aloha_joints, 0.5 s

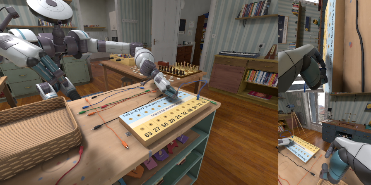R joints 118 71 -66 108 89 -61 47, 761 -307 243, 0 48 -88, 100 -1 0, 11, tips 24 36 133, 26 81 135, 8 54 93. L joints 119 42 -95 91 22 -40 18, 991 185 46, 67 39 -63, -59 79 -15, 0, tips 21 -45 133, 27 -71 136, 9 -56 78. Torso joints 282. Camera 1193 -467 372, -53 74 -41, 82 58 -2
[2.082, 0.739, -1.658, 1.588, 0.387, -0.697, 0.307, 0.00, 0.021, -0.045, 0.133, 0.027, -0.071, 0.136, 0.009, -0.056, 0.078, 2.067, 1.241, -1.152, 1.879, 1.561, -1.068, 0.819, 0.09, 0.024, 0.036, 0.133, 0.026, 0.081, 0.135, 0.008, 0.054, 0.093, 0.282]

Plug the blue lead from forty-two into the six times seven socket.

[2.069, 0.733, -1.660, 1.574, 0.378, -0.687, 0.314, 0.00, 0.028, -0.059, 0.127, 0.030, -0.056, 0.127, 0.009, -0.056, 0.078, 2.066, 1.238, -1.153, 1.875, 1.561, -1.068, 0.818, 0.09, 0.024, 0.036, 0.133, 0.026, 0.080, 0.135, 0.008, 0.054, 0.093, 0.282]
